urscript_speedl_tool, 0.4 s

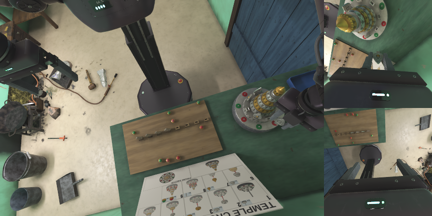R -358 321 198, 0 100 0, -97 0 -24, 110. L 274 559 121, -10 99 -10, 67 0 -74, 30. Base. Camera 778, -18 93 32, 98 19 0

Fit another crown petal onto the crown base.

speedl(in_tool([0.000, -0.002, 0.000, -0.01, 0.00, 0.00]), a=5) # right
rq_move(0) # right
speedl(in_tool([0.230, 0.007, -0.023, 0.09, 0.00, 0.65]), a=5) # left
rq_move(254) # left
set_base([0.000, 0.000, 0.000])
